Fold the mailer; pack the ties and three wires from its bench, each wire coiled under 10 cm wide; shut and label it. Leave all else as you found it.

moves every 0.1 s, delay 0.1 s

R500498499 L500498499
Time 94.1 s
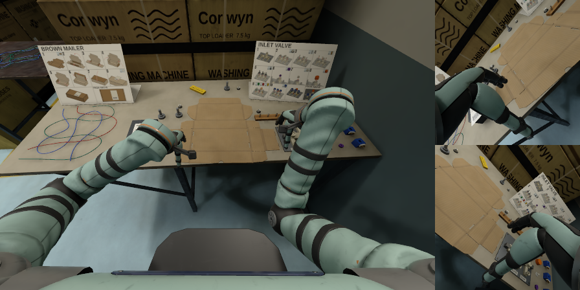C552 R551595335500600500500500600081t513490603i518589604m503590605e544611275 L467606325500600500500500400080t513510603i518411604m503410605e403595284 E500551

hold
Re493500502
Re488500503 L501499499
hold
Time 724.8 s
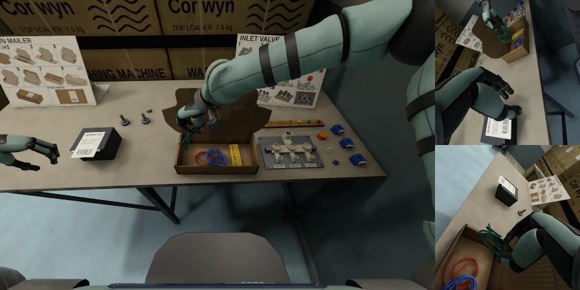C553 R477589331500600500405500530000t515529591i516544592m506538553e563514306 L390583299500600500419500442024t513479605i517442605m503442605e370522217 E500549

R497534506501501500500
R500533502e487516504
R502525500e490511503
R504517499
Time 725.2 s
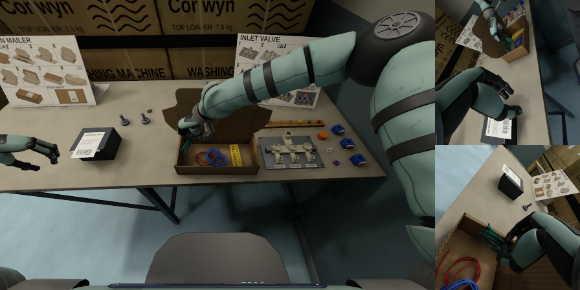C553 R475604334500600500405500531000t515529591i516544592m506538553e558523309 L390583299500600500419500442024t513479605i517442605m503442605e370522217 E500549

R509512499
R514510499
R518511499
R518514499
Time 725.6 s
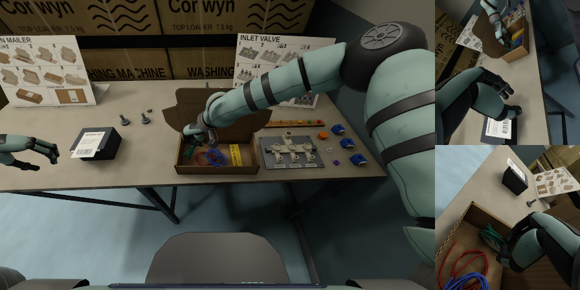C553 R478611334500600500405500531000t515529591i516544592m506538553e558526310 L390583299500600500419500442024t513479605i517442605m503442605e370522217 E500549

R516516499
R515518499
R512518498
R508516498
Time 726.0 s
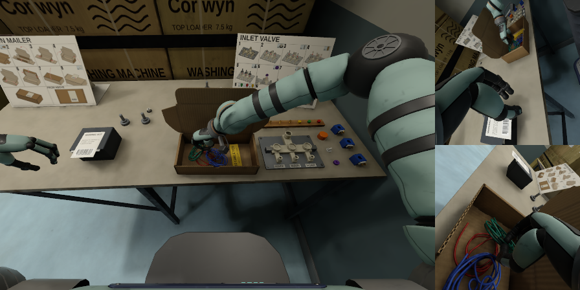C553 R485618335500600500405500531000t515529591i516544592m506538553e562530310 L390583299500600500419500442024t513479605i517442605m503442605e370522217 E500549

R505513499
R502510499
hold
R501500498
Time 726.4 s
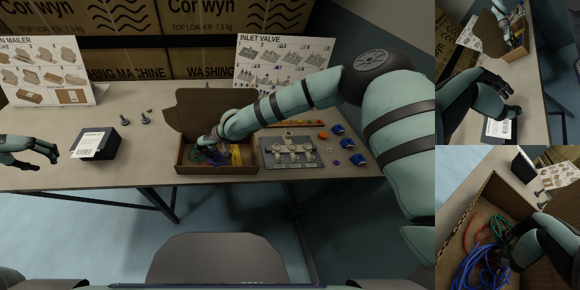C553 R487625335500600500405500531000t515529591i516544592m506538553e563534311 L390583299500600500419500442024t513479605i517442605m503442605e370522217 E500549

hold
R501499499
hold
hold
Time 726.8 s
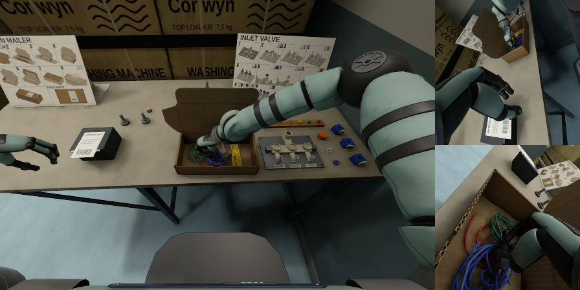C553 R487625335500600500405500531000t515529591i516544592m506538553e563535311 L390583299500600500419500442024t513479605i517442605m503442605e370522217 E500549

R499499498
R497499498t501506497i501496497m500500502
Rt500499499i499505499m500500505
R500498499t499491501i498515500m500498507
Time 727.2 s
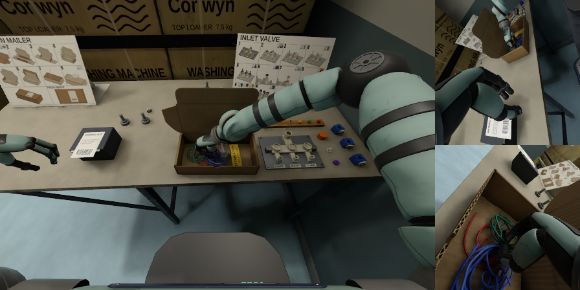C553 R486625335500600500405500531000t515529591i516544592m506538553e562535311 L390583299500600500419500442024t513479605i517442605m503442605e370522217 E500549

Rt499487501i498519500m499499507
Rt499487501i498515500
Rt499492501i499507500m500500503
Rt500497499
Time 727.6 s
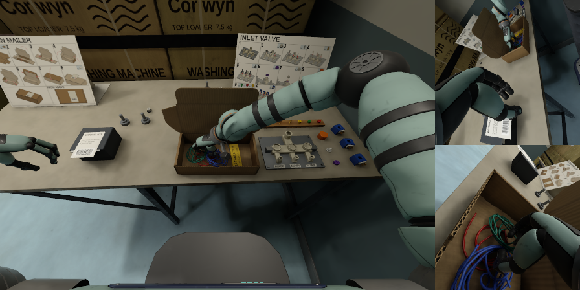C553 R486625335500600500405500531018t514518591i514561592m505536561e562535311 L390583299500600500419500442024t513479605i517442605m503442605e370522217 E500549

Rt500500499m500500501
hold
R501493498
R501486498
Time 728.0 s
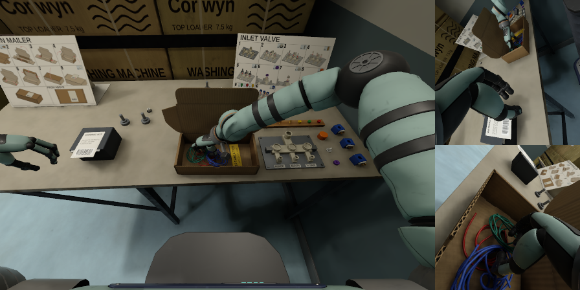C553 R486625335500600500405500531021t514516590i513563592m505536562e562535311 L390583299500600500419500442024t513479605i517442605m503442605e370522217 E500549

R501479499
R502473499500499500500
R504467496500496500500
R508464494500493500500
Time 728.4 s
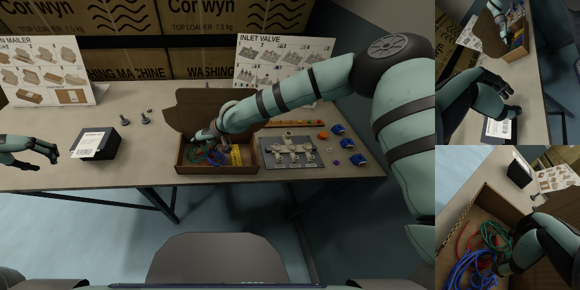C553 R486615335500600501405500530021t514516590i513563592m505536562e564529310 L390583299500600500419500442024t513479605i517442605m503442605e370522217 E500549

R515466493500491500500
R522470492499490500500
R527473491499490500500
R527477492499491500500
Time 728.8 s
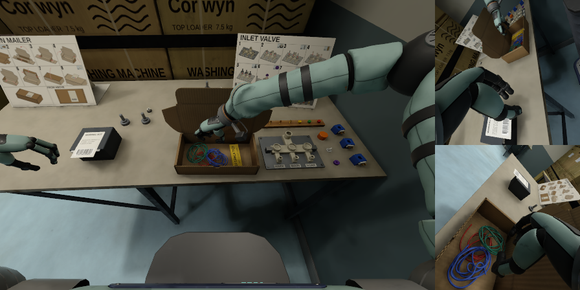C553 R493602332500600501401500517021t514516590i513563592m505536563e576526307 L390583299500600500419500442024t513479605i517442605m503442605e370522217 E500549

R518486495
hold
hold
R500499499500500500500
